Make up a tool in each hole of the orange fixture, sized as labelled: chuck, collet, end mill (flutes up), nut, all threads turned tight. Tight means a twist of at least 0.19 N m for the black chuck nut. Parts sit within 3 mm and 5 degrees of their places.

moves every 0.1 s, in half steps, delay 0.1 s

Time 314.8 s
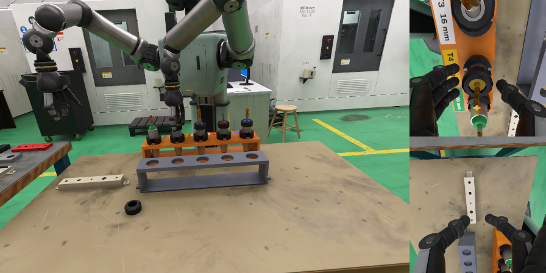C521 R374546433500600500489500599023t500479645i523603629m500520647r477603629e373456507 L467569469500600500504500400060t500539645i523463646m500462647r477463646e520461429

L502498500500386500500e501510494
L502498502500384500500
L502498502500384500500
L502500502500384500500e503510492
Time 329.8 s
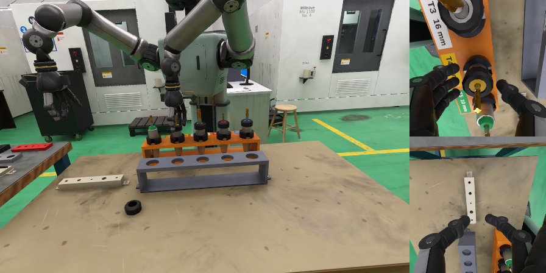C521 R374545432500600500489500599023t500479645i523603629m500520647r477603629e373456507 L467570469500600500481500402059t500540645i523463647m500463646r477463646e520461430

L502500502500500500500
Lt500498500i500502500m500502501r500501501
Lt500495500i500505500m500505501r500505501
Lt500491500i500509500m500508500r500508500
L502498500500502500500t500489500i500511500m500510500r500511500
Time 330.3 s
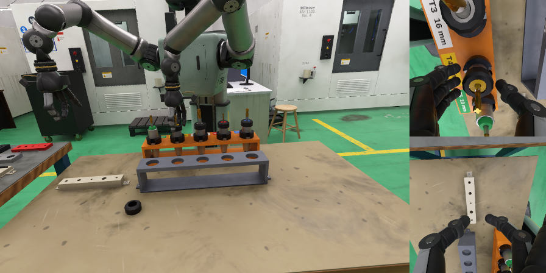C521 R374546432500600500489500599023t500479645i523603629m500520647r477603629e373456507 L467570469500600500482500402054t500537645i523466647m500465647r477466647e520461430

Lt500489500i500506500m500506500r500505500
Lt500500499i500505500m500500499r500505500
L502500500500502500500t500495498i500502499m500504498r500502499
L502500500500506500500t500486496i500507498m500510498r500506498
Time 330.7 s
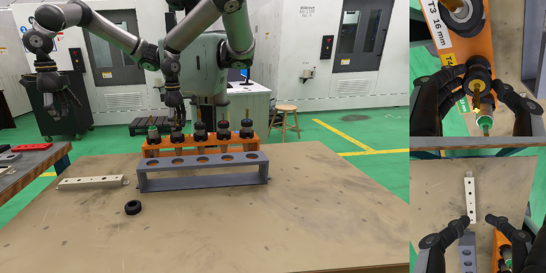C521 R374546432500600500489500599023t500479645i523603629m500520647r477603629e373456507 L467570469500600500481500402046t500532645i523474647m500468647r477474647e520461430

L502498500500516500500t500477493i500510497m500515497r500510497
L500498500500550500500t500476492i500510497m500517496r500510497
L500498502500584500500t500476492i500509498m500519496r500510498e497490506
L500498502498600502500m500520496
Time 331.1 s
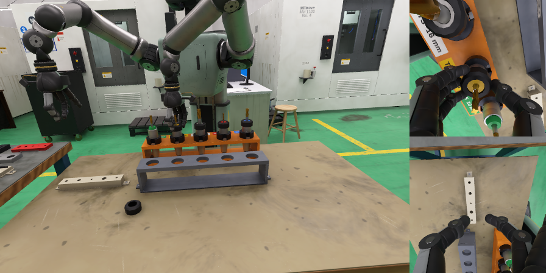C521 R374546432500600500489500599023t500479645i523603629m500520647r477603629e373456507 L467570468500600501455501411043t500528644i523479645m500468647r477477645e520461430

L500498504498604502500i500508498
L500498504500604500500r500510497e497488508
L500498504500602500500
L500498504498604502500
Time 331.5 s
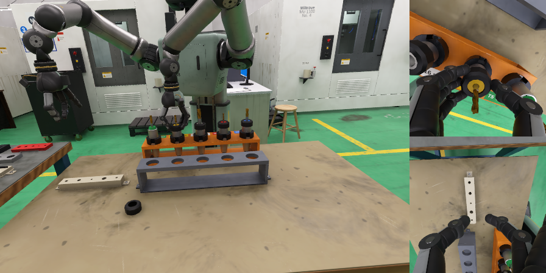C521 R374546432500600500489500599023t500479645i523603629m500520647r477603629e373456507 L467570468501600501405501468043t500529644i523479646m500468647r477477646e519458431

L500498504498602502500e497488508
L502498504500578502500t500478493i500507498m500519496
L502498504500554502500
L502498504500544502500
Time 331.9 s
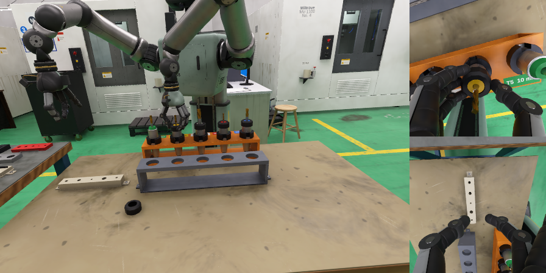C521 R374545433500600500489500599023t500479645i523603629m500520647r477603629e373456507 L467570469501600500406501533043t500529645i523479646m500468647r477478646e518456433

L502498504500542500500
L502498504500540500500
L502498502500542502500e501492506
L502498502500542502500
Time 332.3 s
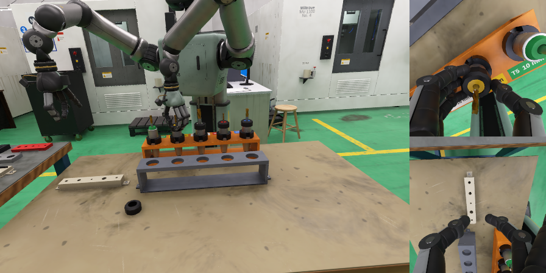C521 R374546432500600500489500599023t500479645i523603629m500520647r477603629e373456507 L467570469501600500420501561043t500529645i523479646m500468647r477478646e518455434

L502498502500540502500
L502498502500530502500
L502498502500520500500t500479493i500506498m500518496r500508498
L502498502500492500500
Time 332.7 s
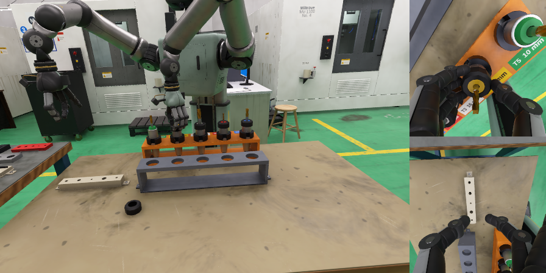C521 R374545432500600500489500599023t500479645i523603629m500520647r477603629e373456507 L467570469501600500438500578043t500529645i523479646m500468647r477478646e518454435

hold
Lr500509497
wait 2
Lt500488497i500503499m500510498r500505499
L502498502500502500500t500499500i500501500m500501500r500501500
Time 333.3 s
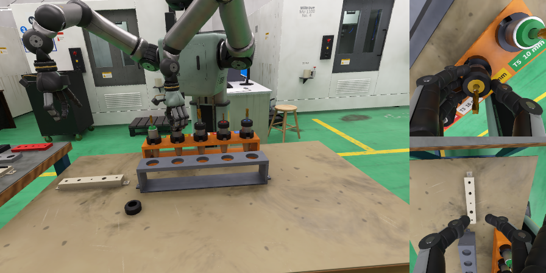C521 R374546433500600500489500599023t500479645i523603629m500520647r477603629e373456507 L467570469501600500434501575043t500529645i523480645m500468647r477477646e518454435

Lt500501500i500499500m500499500r500499500
hold
Lt500500499i500499500m500499500r500499500
Lt500501500i500499500r500499500
Lt500504500i500495500m500496500r500495500
L502496502500498500500t500509500i500486500m500493500r500487500
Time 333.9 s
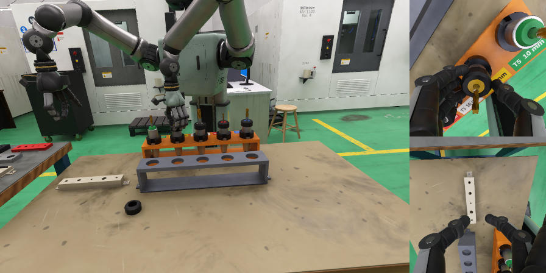C521 R374545433500600500489500599023t500479645i523603629m500520647r477603629e373456507 L467570469501600500435501576048t500531645i523477646m500466647r477475646e518454435

L502476502t500510500i500483500m500492500r500486500
L502450500t500507500i500488500r500491500
L502424502500500502500t500503500m500499499
L502416498500498502500e551456525
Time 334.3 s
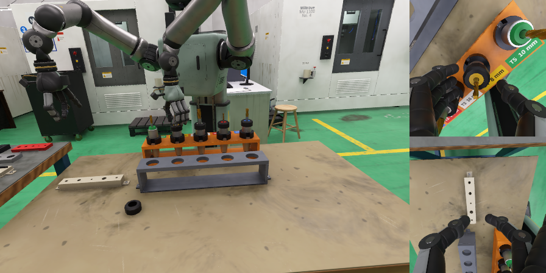C521 R374546432500600500489500599023t500479645i523603629m500520647r477603629e373456507 L467563469501600500434501575064t500540645i523462646m500458647r477462646e521451436

L495444470500484500500i500500501m500502500
L484482441502468498500m500502500
L476508426502460498500
L476520424500460500500
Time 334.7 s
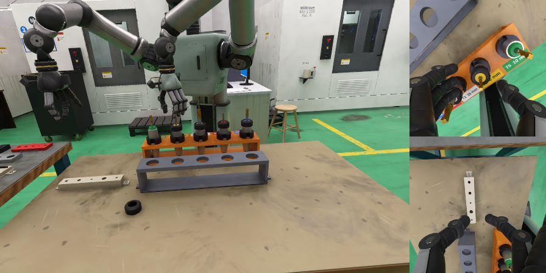C521 R374545433500600500489500599023t500479645i523603629m500520647r477603629e373456506 L464554461501600501423500564062t500540645i523461647m500460646r477462646e529446438

L478524426498460500500
L481526428498460500500e486526483
L481526430498460500500e482526484
L479526428500460500500e482530482
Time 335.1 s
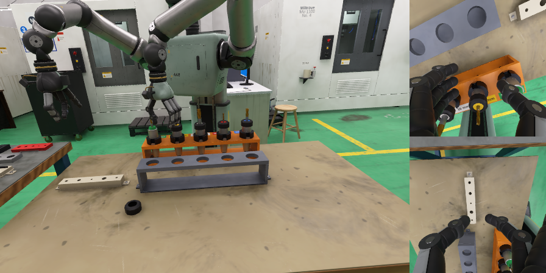C521 R374546432500600500489500599023t500479645i523603629m500520647r477603629e373456507 L459559444501600501407501537062t500540645i523461647m500461646r477462646e527452434

L479528428500460500500
L479530428498460500500
L479528430498462500500
L479528432498462500500
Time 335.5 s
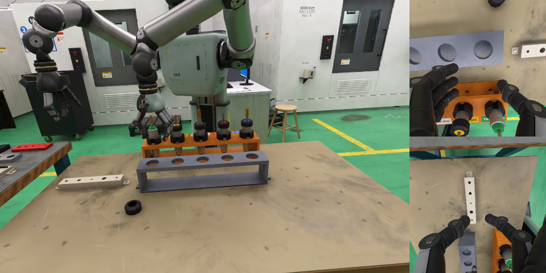C521 R374546432500600500489500599023t500479645i523603629m500520647r477603629e373456507 L453566428501600501400501507062t500540645i523461647m500461646r477462646e522459430

L481530432498460500500
L481532430498460502500
L481532430498460502500
L479534432498460500500
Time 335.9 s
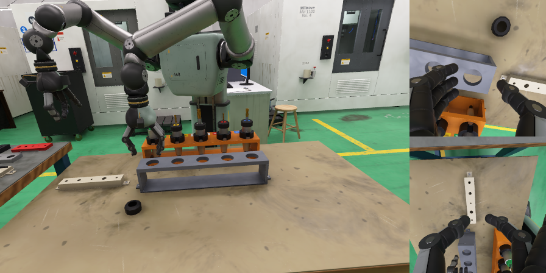C521 R374545433500600500489500599023t500479645i523603629m500520647r477603629e373456507 L448573412500600501403501478062t500540645i523461647m500461646r477462646e517467427

L479536432500460500500
L481538434500460500500
L484542437498462500500
L484546441498462500500
